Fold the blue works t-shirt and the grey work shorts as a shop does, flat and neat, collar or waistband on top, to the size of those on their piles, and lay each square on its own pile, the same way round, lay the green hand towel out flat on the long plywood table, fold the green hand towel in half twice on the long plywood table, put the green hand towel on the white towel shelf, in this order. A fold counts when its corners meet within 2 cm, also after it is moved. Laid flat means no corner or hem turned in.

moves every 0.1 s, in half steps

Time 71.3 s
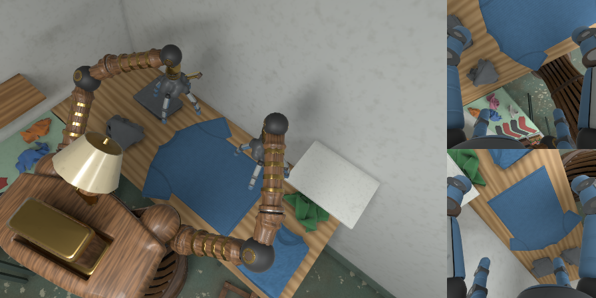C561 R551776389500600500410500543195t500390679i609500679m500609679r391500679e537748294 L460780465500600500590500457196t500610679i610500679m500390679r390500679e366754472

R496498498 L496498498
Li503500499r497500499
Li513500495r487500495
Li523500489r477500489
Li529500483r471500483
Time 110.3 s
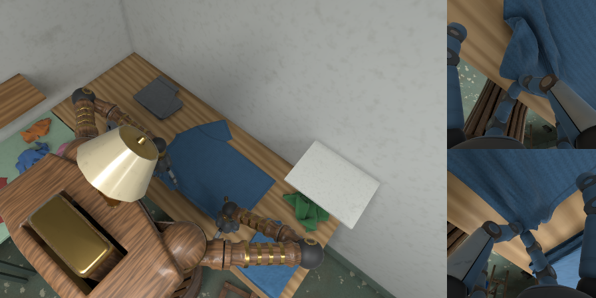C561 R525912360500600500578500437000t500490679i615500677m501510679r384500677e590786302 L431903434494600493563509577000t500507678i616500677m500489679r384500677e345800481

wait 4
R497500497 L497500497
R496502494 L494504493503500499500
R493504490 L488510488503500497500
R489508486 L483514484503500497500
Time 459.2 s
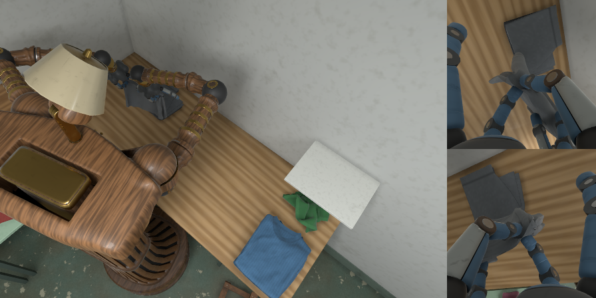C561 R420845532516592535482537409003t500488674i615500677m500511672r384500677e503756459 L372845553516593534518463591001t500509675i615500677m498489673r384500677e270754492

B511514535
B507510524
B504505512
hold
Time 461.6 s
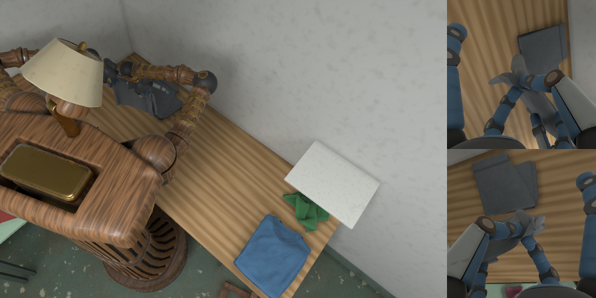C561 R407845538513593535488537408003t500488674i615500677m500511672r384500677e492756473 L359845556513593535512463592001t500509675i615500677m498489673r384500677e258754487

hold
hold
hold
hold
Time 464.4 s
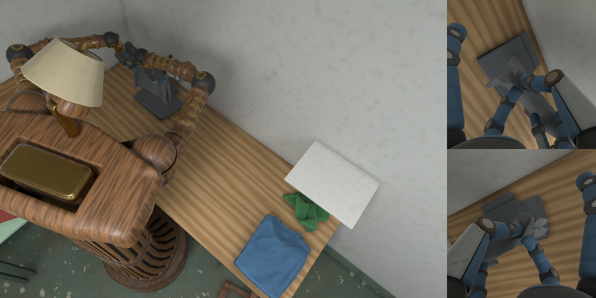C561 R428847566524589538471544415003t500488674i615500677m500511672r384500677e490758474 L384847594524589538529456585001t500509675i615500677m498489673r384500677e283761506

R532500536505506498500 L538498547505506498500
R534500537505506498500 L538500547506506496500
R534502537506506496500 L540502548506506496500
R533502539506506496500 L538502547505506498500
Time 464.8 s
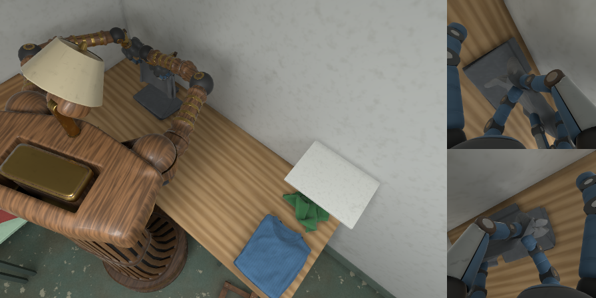C561 R435848575528588539468547418003t500488674i615500677m501510672r384500677e487760475 L393848605528588539532454583001t500509675i615500677m498489673r384500677e293764511

R531502538505506498500 L538502547505506498500
R532502536503506497500 L540502548506506496500
R534502537504506495500 L540502548506506496500
R532502536506506496500 L536500547506506496500
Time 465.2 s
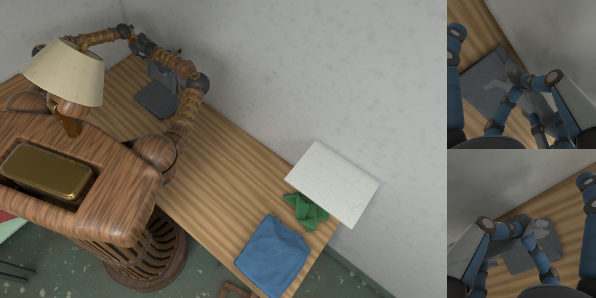C561 R442849585532586540465550420003t500488674i615500677m501510672r384500677e483762476 L402849617532586540535451580001t500509675i615500677m498489673r384500677e304768515

R527500529505506498500 L531500538505506498500
R523500523 L525500528505504498500
R516498514503502499500 L516498518
R508498506503502499500 L509496510
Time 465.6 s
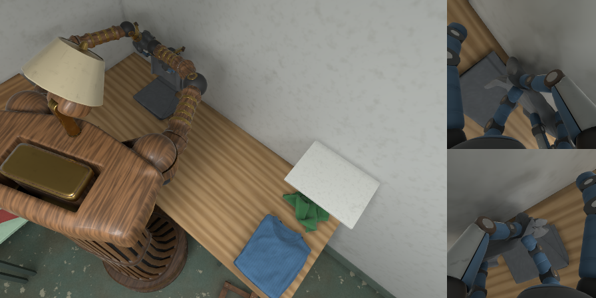C561 R446850590533585540463551422003t500488674i615500677m501510672r384500677e480764477 L406850623534585540536449578001t500509675i615500677m498489673r384500677e312771517

L505496502503502499500
R502496496 L501496498
L500496496502500501500
L500496496
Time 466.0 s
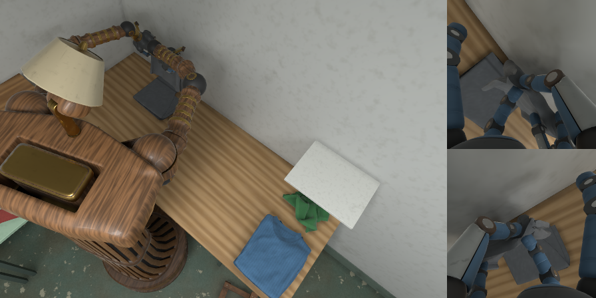C561 R446850591534585540463551423003t500488674i615500677m501510672r384500677e479764477 L407850623534585541537448577001t500509675i615500677m498489673r384500677e313771517

hold
hold
hold
hold
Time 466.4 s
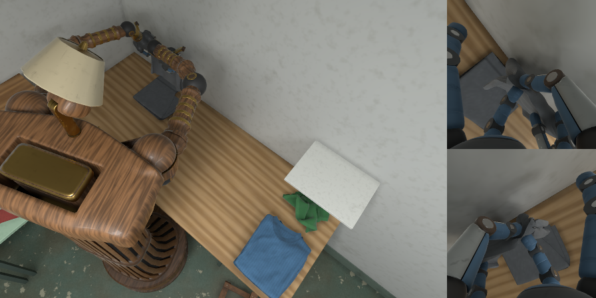C561 R446850591534585540463551423003t500488674i615500677m501510672r384500677e479764477 L407850623534585541537448577001t500509675i615500677m498489673r384500677e313771517

hold
hold
hold
hold
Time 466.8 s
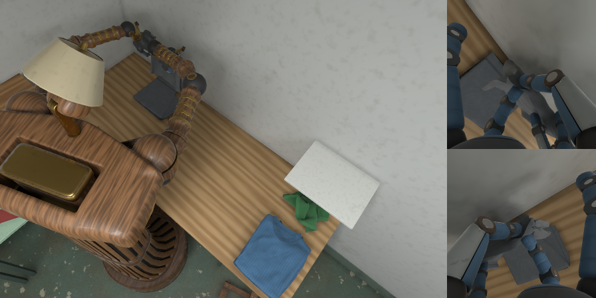C561 R446850591534585540463551423003t500488674i615500677m501510672r384500677e479764477 L407850623534585541537448577001t500509675i615500677m498489673r384500677e313771517

hold
hold
hold
hold
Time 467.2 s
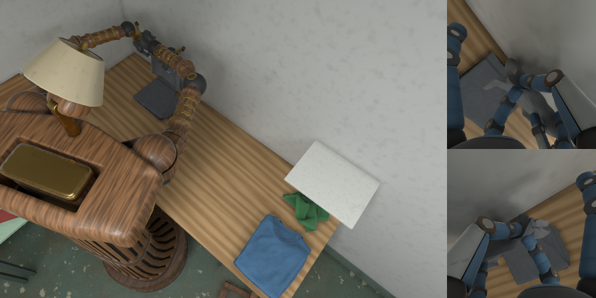C561 R446850591534585540463551423003t500488674i615500677m501510672r384500677e479764477 L407850623534585541537448577001t500509675i615500677m498489673r384500677e313771517

hold
hold
hold
hold
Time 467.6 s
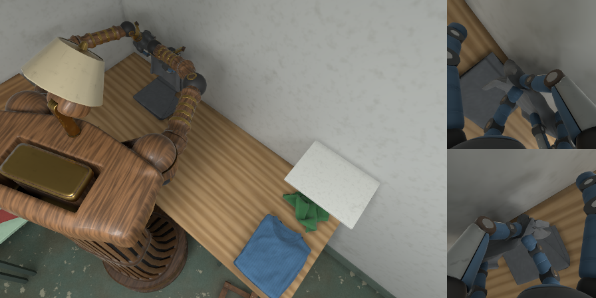C561 R446850591534585540463551423003t500488674i615500677m501510672r384500677e479764477 L407850623534585541537448577001t500509675i615500677m498489673r384500677e313771517

hold
hold
hold
hold
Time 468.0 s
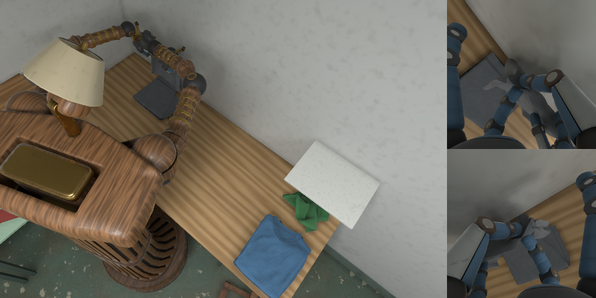C561 R446850591534585540463551423003t500488674i615500677m501510672r384500677e479764477 L407850623534585541537448577001t500509675i615500677m498489673r384500677e313771517

hold
hold
R499500497503500499500 L498500499
R496504498503502497500 L497504503503500499500
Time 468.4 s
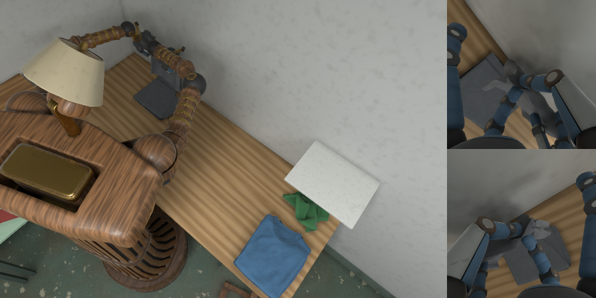C561 R446850591534584541463552423003t500488674i615500677m501510672r384500677e479764477 L407850624534585541537448577001t500509675i615500677m498489673r384500677e314771517

R491512500503502497500 L492512508503502497500
R485520504504504495500 L488520512504504495500
R482530507507506494500 L486530516508506492500
R480538506510506493500 L484538517510506493500
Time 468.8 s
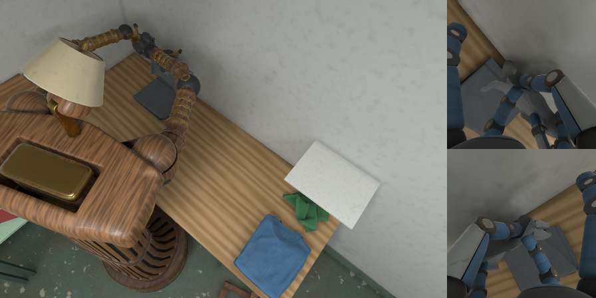C561 R443856593538582543462556427002t500488674i615500677m501510672r384500677e472768478 L404856628539582543538444573000t500509675i615500677m498489672r384500677e313776516

R484542502510504491500 L487542514510504493500
R489544500508504492500t500521485 L492542509510502493500
R493548495507502494500 L496546500508502492500
R497548492507500494500 L497548497508502492500
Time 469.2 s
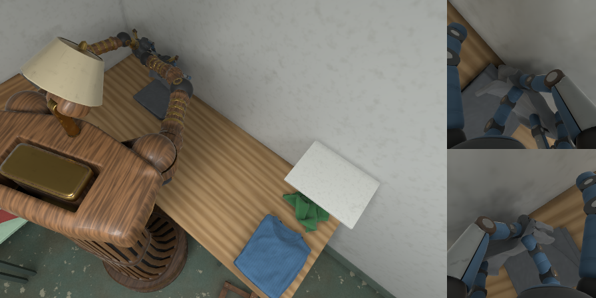C561 R440867594543577546463562431002t500488674i615500677m501510672r384500677e464775478 L403867630544577546536438569000t500509675i615500677m498489672r384500677e312785514

R501542492507502494500 L498540495507500494500
R501532492506502496500 L498532495506500496500
R500520491503500497500 L498520495
R501510492 L498510495503500499500
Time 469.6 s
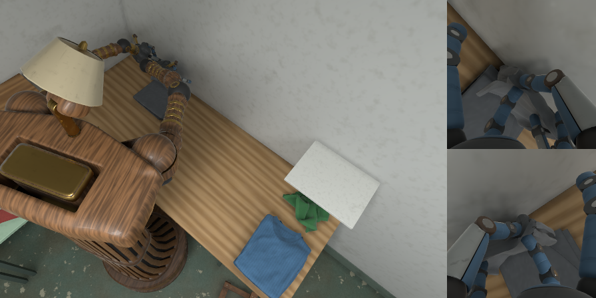C561 R440874593546575548465565433002t500488675i615500677m501510672r384500677e461780478 L403873629546575548535435567000t500509675i615500677m498489672r384500677e312791512

R502502495
hold
hold
hold
